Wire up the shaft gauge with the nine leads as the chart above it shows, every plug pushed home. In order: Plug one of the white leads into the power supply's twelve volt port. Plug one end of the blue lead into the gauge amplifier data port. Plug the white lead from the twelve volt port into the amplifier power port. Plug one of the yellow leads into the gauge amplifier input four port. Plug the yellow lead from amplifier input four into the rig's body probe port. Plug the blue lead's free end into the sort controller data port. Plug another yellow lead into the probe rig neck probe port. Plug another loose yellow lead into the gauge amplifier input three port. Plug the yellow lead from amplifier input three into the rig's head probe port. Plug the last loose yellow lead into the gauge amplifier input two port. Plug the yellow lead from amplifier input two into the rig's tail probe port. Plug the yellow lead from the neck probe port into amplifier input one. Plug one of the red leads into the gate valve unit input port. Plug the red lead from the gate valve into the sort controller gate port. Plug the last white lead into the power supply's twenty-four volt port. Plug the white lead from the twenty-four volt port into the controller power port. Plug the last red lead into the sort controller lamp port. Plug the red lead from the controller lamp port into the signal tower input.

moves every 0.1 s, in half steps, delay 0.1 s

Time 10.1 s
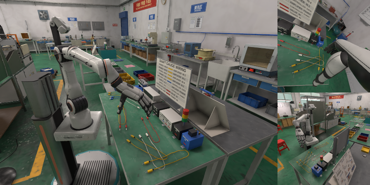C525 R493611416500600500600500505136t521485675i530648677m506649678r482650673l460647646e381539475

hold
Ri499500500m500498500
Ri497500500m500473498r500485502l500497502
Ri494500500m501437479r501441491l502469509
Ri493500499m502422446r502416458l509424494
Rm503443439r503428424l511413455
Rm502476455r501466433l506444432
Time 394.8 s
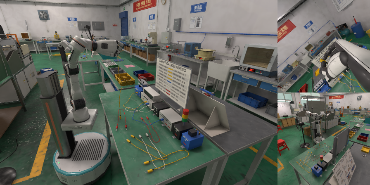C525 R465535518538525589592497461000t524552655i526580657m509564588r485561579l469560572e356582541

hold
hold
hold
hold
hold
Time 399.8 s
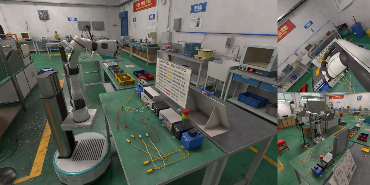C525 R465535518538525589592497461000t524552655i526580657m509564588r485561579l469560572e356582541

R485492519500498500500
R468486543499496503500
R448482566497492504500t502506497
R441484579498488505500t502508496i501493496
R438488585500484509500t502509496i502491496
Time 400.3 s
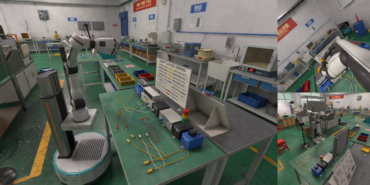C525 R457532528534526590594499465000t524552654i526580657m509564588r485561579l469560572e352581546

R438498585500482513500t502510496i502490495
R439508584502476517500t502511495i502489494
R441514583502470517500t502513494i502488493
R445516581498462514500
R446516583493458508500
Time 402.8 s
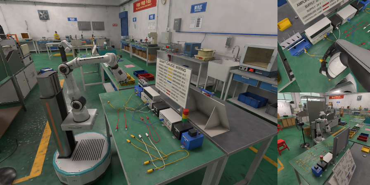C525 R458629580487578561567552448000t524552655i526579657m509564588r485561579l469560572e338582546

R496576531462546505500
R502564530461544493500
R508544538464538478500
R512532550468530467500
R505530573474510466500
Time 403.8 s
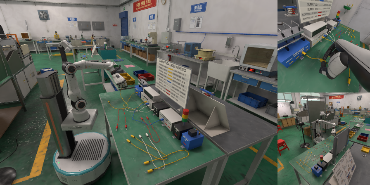C525 R460660611523595522564502424000t524552655i526579657m509564588r485561579l469560572e350581546

R508540538496478500500
R508530525498484501500
R504516509501492502500
R502504499
Rt502511495i502490494
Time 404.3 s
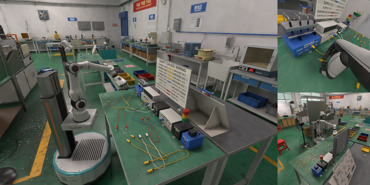C525 R462667618520596521573499432000t524552655i526579657m509564588r485561579l469560572e353581549

Rt501507497i501493496
Rt501505497i501495497
hold
R500498496
hold
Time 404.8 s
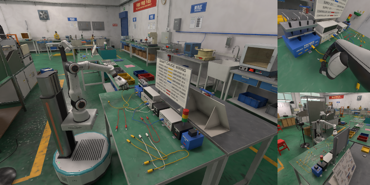C525 R462667618520595522573500432000t524552654i526580656m509564588r485561579l469560572e353581549

hold
hold
R511504504496508496500
R522512509488518490500
R533520517482528487500t502506498i501494497
R541522520478536487500t502508497i501493496
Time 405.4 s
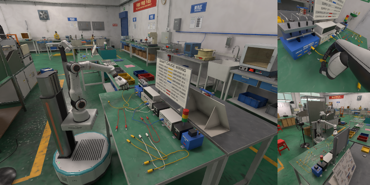C525 R465668619526595514567493426000t524552654i526579656m509564588r485561579l469560572e360582557

R545526522476538488500t502509497i502492496
R544526521476536488500t502511495i502490494
R538524519477532489500t502512495i502489494
R534524519480528492500t502512494i502488493
R530522514488518495500
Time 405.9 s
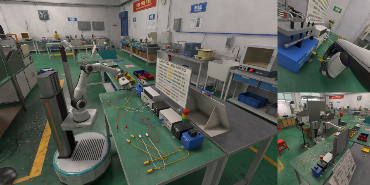C525 R477674623536592484538470413000t524552654i526580656m509564588r485561579l469560572e379594584

R525518510
R515508504
hold
Rt502511495i502489494
Rt501507497i501493497
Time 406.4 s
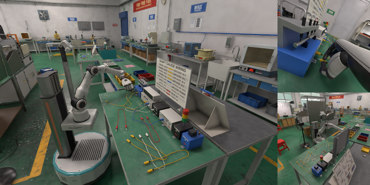C525 R482678624536591478533466412000t524552654i526579656m509564588r485561579l469560572e383598588

Rt501505498i501494498
Ri501494497
hold
R497496499
hold
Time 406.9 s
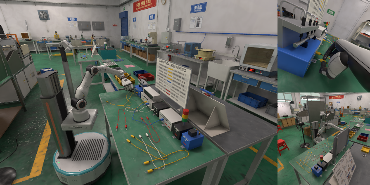C525 R482678624536591479533466412000t524552655i526579657m509564588r485561579l469560572e382598588

hold
hold
R508498503505500502500
R519496506512500501500
R519496506510502502500t501506497
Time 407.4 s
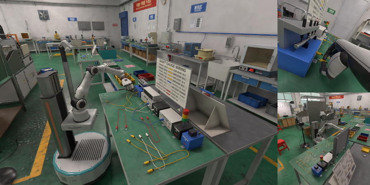C525 R484678626536592482533470411000t524552655i526579657m509564588r485561579l469560572e383598588

R513498504t501508497i501493496
R509500504t501507497i501494497
R508498503t501506498
R507496501
R504498500
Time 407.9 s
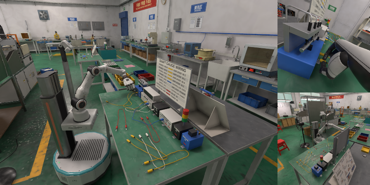C525 R487678627535592483533472410000t524552655i526579657m509564588r485561579l469560572e385600589

R502498499
hold
hold
hold
R502498499500496500500t502507497
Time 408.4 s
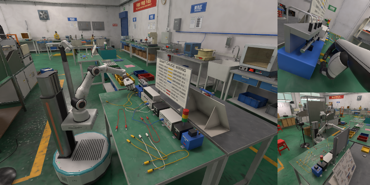C525 R487678627535592484533472410000t524552655i526579657m509564588r485561579l469560572e385600589

R504498500498492501500i501493496
R504498500496492502500t502509496i501492495
R504498500496494502500t503510495i502490494
R505498502t503512495i502489494
R505498502500498500500t503513494i503487493
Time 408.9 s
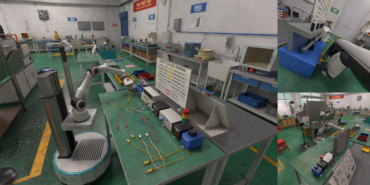C525 R488677628535592484538470412000t524552654i526579656m509564588r485561579l469560572e385599589

R504500500t503515493i503486492
Ri503485492
hold
R503498501
R506498504
